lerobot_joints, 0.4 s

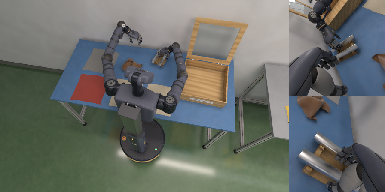R joints 75 8 -62 42 90 -72 -54, 676 -18 917, 0 0 -100, 19 98 0, 56, tips 15 11 124, 21 82 125, 4 82 125, -12 83 121, -27 85 109. L joints 78 35 -40 63 90 -98 -64, 636 250 1084, 17 1 -98, -6 100 0, 56, tips 15 -11 125, 21 -82 126, 4 -83 125, -12 -83 122, -28 -85 109. Torso joints 668. Base. Camera -493 -278 2341, 43 18 -88, 33 -94 -4
{"right_j1.pos": 75.1, "right_j2.pos": 8.2, "right_j3.pos": -61.8, "right_j4.pos": 41.7, "right_j5.pos": 90.1, "right_j6.pos": -72.4, "right_j7.pos": -54.1, "right_grip.pos": 58, "right_thumb_x.pos": 14.7, "right_thumb_y.pos": 11.3, "right_thumb_z.pos": 124.3, "right_index_x.pos": 20.8, "right_index_y.pos": 82.3, "right_index_z.pos": 125.5, "right_middle_x.pos": 4.4, "right_middle_y.pos": 82.3, "right_middle_z.pos": 124.9, "right_ring_x.pos": -12.2, "right_ring_y.pos": 82.8, "right_ring_z.pos": 121.4, "right_little_x.pos": -27.5, "right_little_y.pos": 84.9, "right_little_z.pos": 109.4, "left_j1.pos": 78.0, "left_j2.pos": 35.0, "left_j3.pos": -40.1, "left_j4.pos": 63.1, "left_j5.pos": 90.2, "left_j6.pos": -98.0, "left_j7.pos": -64.2, "left_grip.pos": 58, "left_thumb_x.pos": 14.7, "left_thumb_y.pos": -11.4, "left_thumb_z.pos": 124.7, "left_index_x.pos": 21.0, "left_index_y.pos": -81.7, "left_index_z.pos": 125.7, "left_middle_x.pos": 4.1, "left_middle_y.pos": -82.8, "left_middle_z.pos": 125.2, "left_ring_x.pos": -12.4, "left_ring_y.pos": -83.0, "left_ring_z.pos": 121.6, "left_little_x.pos": -27.5, "left_little_y.pos": -85.1, "left_little_z.pos": 109.4, "t1.pos": 668.3, "forward.pos": 0.0, "left.pos": 0.0, "turn_left.pos": 0.0}

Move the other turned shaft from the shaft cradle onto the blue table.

{"right_j1.pos": 72.6, "right_j2.pos": 7.6, "right_j3.pos": -61.6, "right_j4.pos": 40.2, "right_j5.pos": 89.3, "right_j6.pos": -70.3, "right_j7.pos": -56.4, "right_grip.pos": 59, "right_thumb_x.pos": 14.8, "right_thumb_y.pos": 11.2, "right_thumb_z.pos": 124.3, "right_index_x.pos": 20.7, "right_index_y.pos": 82.6, "right_index_z.pos": 125.4, "right_middle_x.pos": 4.4, "right_middle_y.pos": 82.1, "right_middle_z.pos": 124.9, "right_ring_x.pos": -12.2, "right_ring_y.pos": 83.0, "right_ring_z.pos": 121.4, "right_little_x.pos": -27.5, "right_little_y.pos": 84.8, "right_little_z.pos": 109.4, "left_j1.pos": 78.0, "left_j2.pos": 35.0, "left_j3.pos": -40.1, "left_j4.pos": 63.1, "left_j5.pos": 90.2, "left_j6.pos": -98.0, "left_j7.pos": -64.2, "left_grip.pos": 58, "left_thumb_x.pos": 14.7, "left_thumb_y.pos": -11.1, "left_thumb_z.pos": 124.7, "left_index_x.pos": 21.0, "left_index_y.pos": -81.9, "left_index_z.pos": 125.7, "left_middle_x.pos": 4.1, "left_middle_y.pos": -82.1, "left_middle_z.pos": 124.9, "left_ring_x.pos": -12.5, "left_ring_y.pos": -82.7, "left_ring_z.pos": 121.6, "left_little_x.pos": -27.5, "left_little_y.pos": -85.1, "left_little_z.pos": 109.4, "t1.pos": 668.3, "forward.pos": 0.2, "left.pos": 0.0, "turn_left.pos": 0.0}
